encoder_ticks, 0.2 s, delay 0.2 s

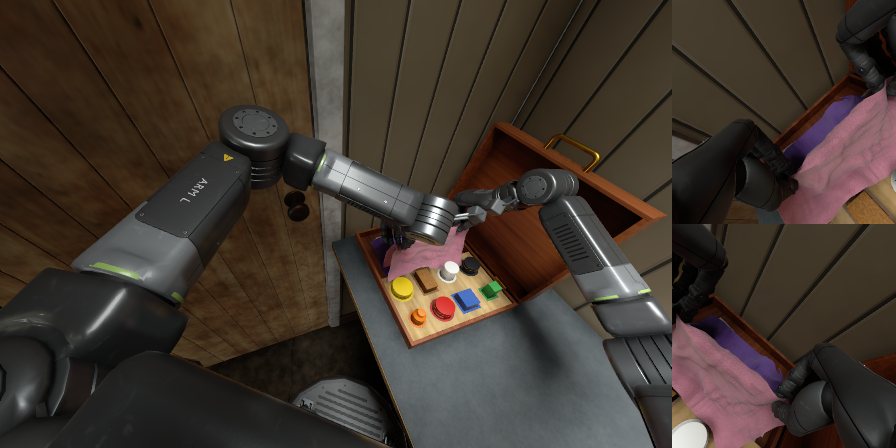R joints 55 29 -42 78 65 -73 -16, 576 -154 943, -6 2 -100, 69 72 -2, 0, tips 14 34 123, 19 46 124, 4 45 124, -13 47 121, -28 49 109. L joints 94 7 -109 95 57 -85 122, 478 -22 942, 1 -6 -100, -90 -43 1, 0, tips 15 -32 124, 21 -45 124, 6 -46 125, -13 -47 121, -28 -49 110. Torso joints 343. Base. Head 18 48. Camera 74 23 1432, 62 21 -75, 31 -95 -1
2674,2383,1565,2931,2790,1216,1871,0,14,34,123,19,46,124,4,45,124,-13,47,121,-28,49,109,3120,2126,804,3134,2702,1078,3435,0,15,-32,124,21,-45,124,6,-46,125,-13,-47,121,-28,-49,110,343,0,0,2048,2254,2595

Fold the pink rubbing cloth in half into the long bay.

2693,2337,1548,2852,2774,1237,1844,0,17,54,116,19,35,120,5,41,122,-13,47,121,-28,49,109,3100,2148,797,3100,2692,1120,3399,0,17,-55,116,19,-35,119,5,-40,121,-13,-48,122,-28,-50,110,343,0,0,2048,2254,2595
